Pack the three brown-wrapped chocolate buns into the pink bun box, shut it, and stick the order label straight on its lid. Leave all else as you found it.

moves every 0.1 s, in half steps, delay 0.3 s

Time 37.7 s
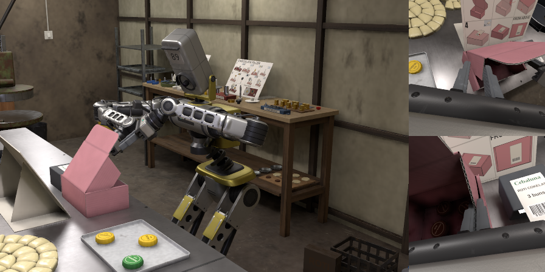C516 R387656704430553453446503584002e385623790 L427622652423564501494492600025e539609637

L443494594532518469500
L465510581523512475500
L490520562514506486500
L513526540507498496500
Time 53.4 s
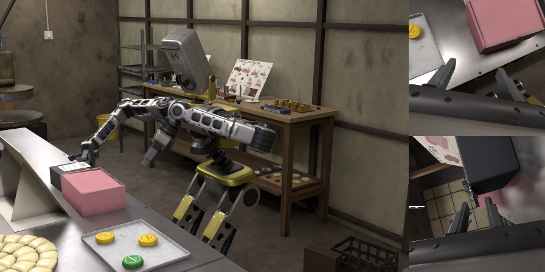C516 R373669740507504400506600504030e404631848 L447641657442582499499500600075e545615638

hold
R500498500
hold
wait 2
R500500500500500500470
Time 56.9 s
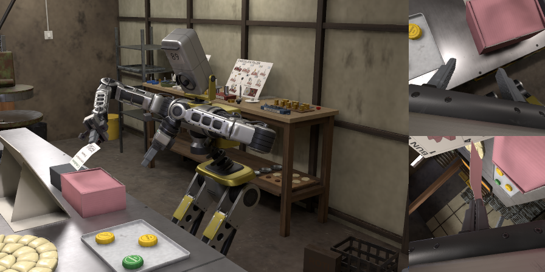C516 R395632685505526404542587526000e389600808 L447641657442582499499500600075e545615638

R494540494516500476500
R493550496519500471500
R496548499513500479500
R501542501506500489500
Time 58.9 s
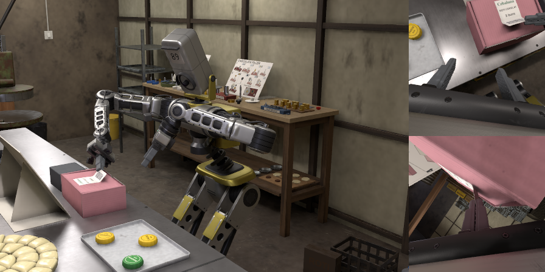C516 R400659688512537408559572536000e386614806 L447641657442582499499500600075e545615638

hold
hold
R501498501
R507492504
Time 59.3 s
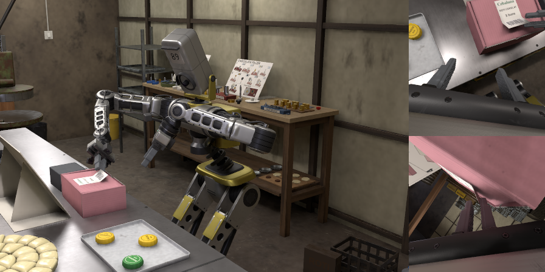C516 R400659688512537408559572536014e386614806 L447641657442582499499500600075e545615638

R513486507501502499500
R518474505507508499500
R518464499513518499500
R512466486520532498500
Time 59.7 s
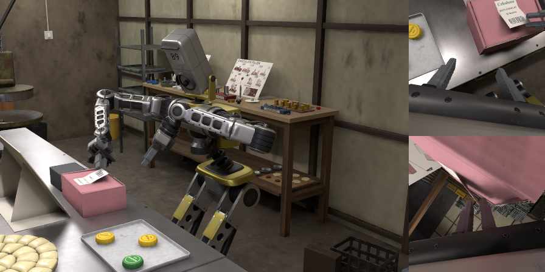C516 R401658689512537408559572536014e386613807 L447641657442582499499500600075e545615638

R499472476527542496500
R495474472531546495500
R495474474530544496500
R496480482526536498500
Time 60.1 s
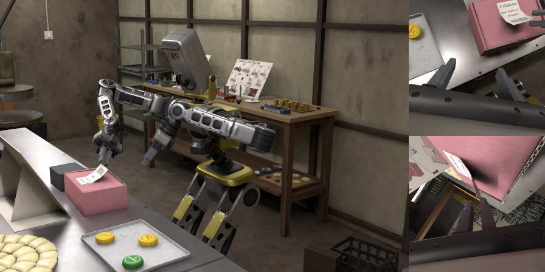C516 R404651687496547412567567533014e388601802 L447641657442582499499500600075e545615638

R496486487517526497500
R499492493510514499500
hold
R500500500500502500500
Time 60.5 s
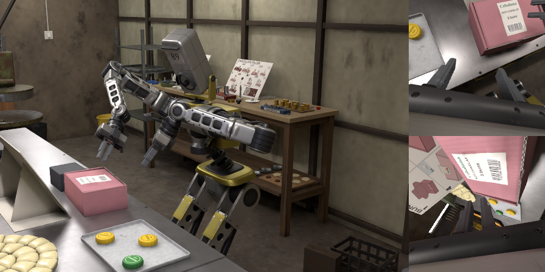C516 R403646682474564428577559524014e400579785 L447641657442582499499500600075e545615638

hold
hold
R478510488
R454520475
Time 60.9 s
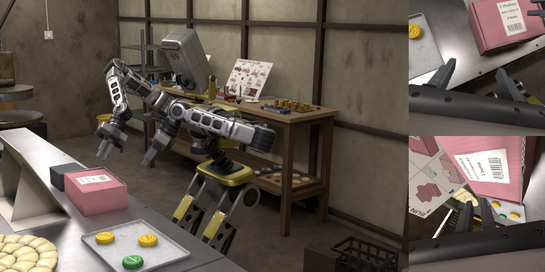C516 R403646682470566431578559522014e403576782 L447641657442582499499500600075e545615638

R440528469e472546485
R440530469e471552487
R449536477
R468540484
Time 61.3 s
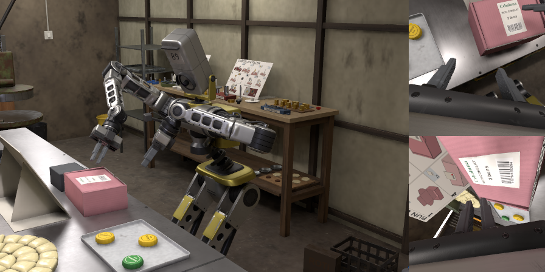C516 R397649678471566431578558522014e402579780 L447641657442582499499500600075e545615638

R483538491
R490534496
R494524497
R497514497
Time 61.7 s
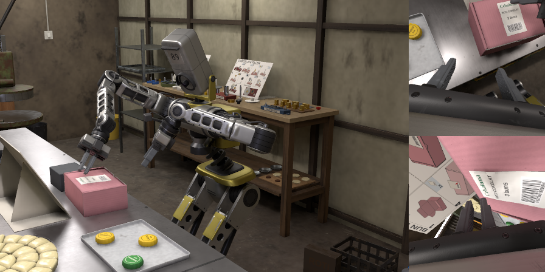C516 R387657674471566431578558522014e397588777 L447641657442582499499500600075e545615638

R499508499
R500502500
R506488503
R515474510
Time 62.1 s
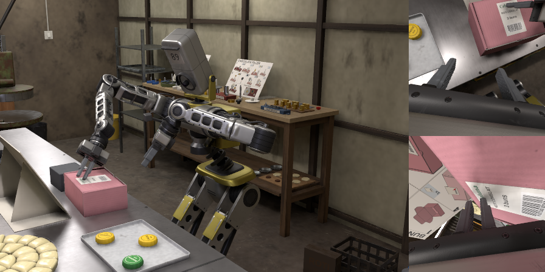C516 R386661673471565430578559522014e395593776 L447640657442582499499500600075e545615638

R531474518
R538488522e504482513
R529510516
R518524510
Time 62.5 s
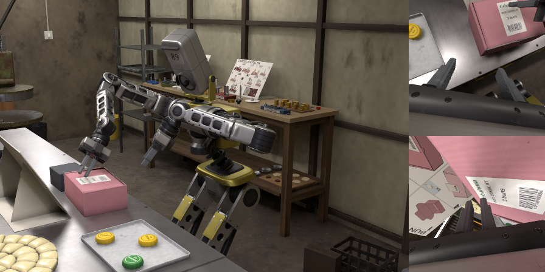C516 R389658674470565430578559522014e396591777 L447641657442582499499500600075e545615638

R507526504
R501518501
R500508500
R500500500
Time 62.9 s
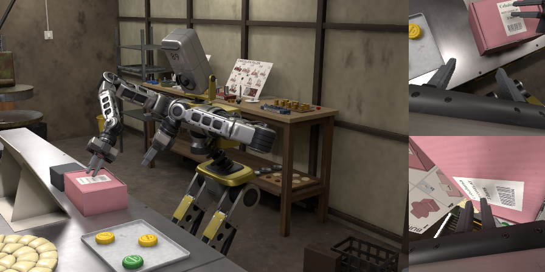C516 R394660678471566430578558522014e395590778 L447641657442582499499500600075e545615638

R506486503
R511468506
R522460512
R531466517
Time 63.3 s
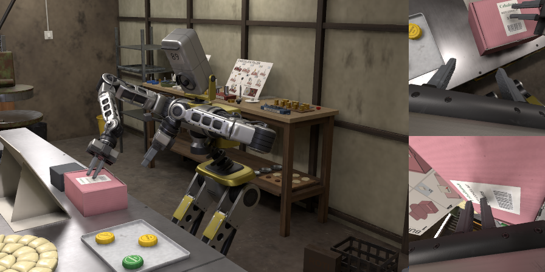C516 R394661678471566430578558522014e395592778 L447641657442582499499500600075e545615638

R532490519
R527516516e500502500
R515532507
R506534503
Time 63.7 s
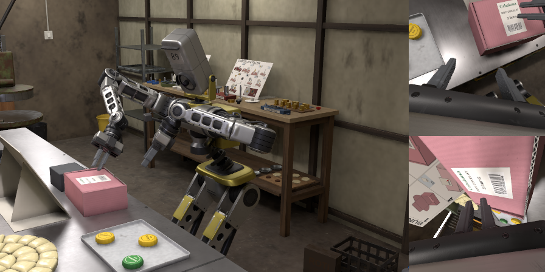C516 R400654681470565430578559522014e396587781 L447641657442582499499500600075e545615638

R501528501
R500520500
hold
R500500500
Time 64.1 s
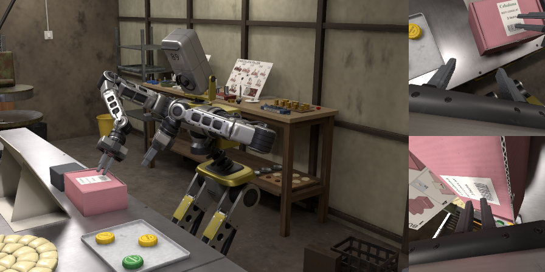C516 R403660682471566430578559522014e395589780 L447641657442582499499500600075e545615638

R501490501
R506474503
R510454504
R511444506
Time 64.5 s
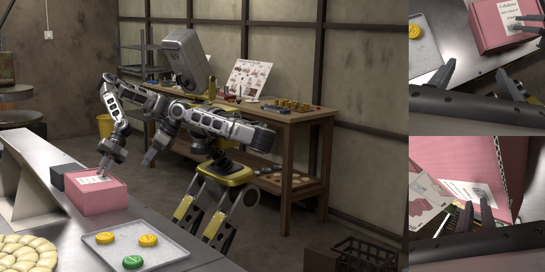C516 R403662682471566430578558522014e394591780 L447641657442582499499500600075e545615638

R508450506e520460514
R507464504
R504482501
hold
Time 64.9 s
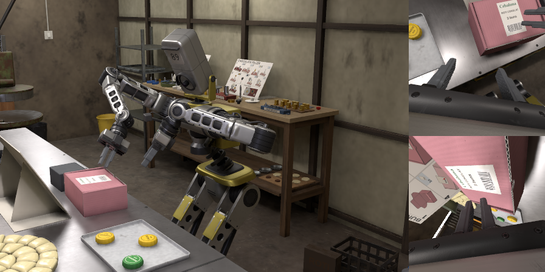C516 R405652684470565430578559522014e397585782 L447641657442582499499500600075e545615638

hold
hold
R493492515500500500540
R484482535500500500540
R474472556500500500540
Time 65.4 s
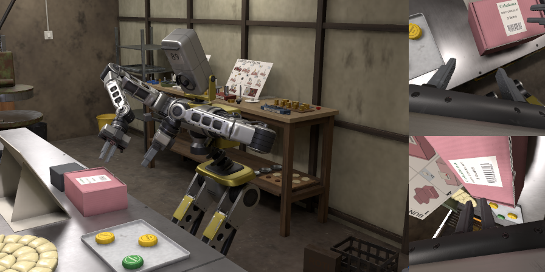C516 R405648684471566430578558522014e399581784 L447641657442582499499500600075e545615638

R469466569500500500526
R466464574
R468464573e501510599
R472470560e501516582
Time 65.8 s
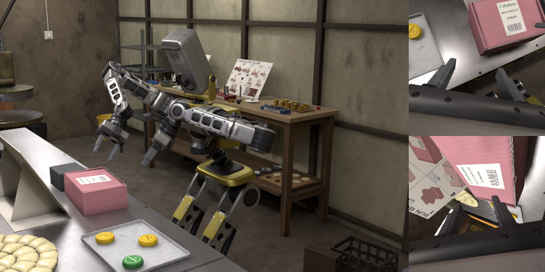C516 R402645691470565430578559522066e398580793 L447641657442582499499500600075e545615638

R479480542
R490490521
hold
R500500500
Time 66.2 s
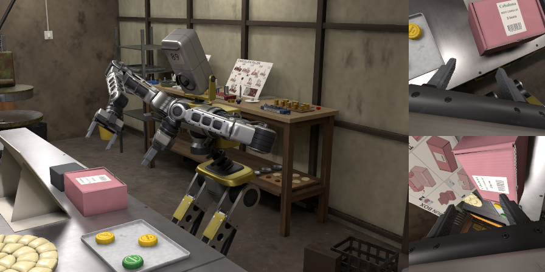C516 R395637706471565430578559522080e399581813 L447641657442582499499500600075e545615638

hold
hold
hold
hold
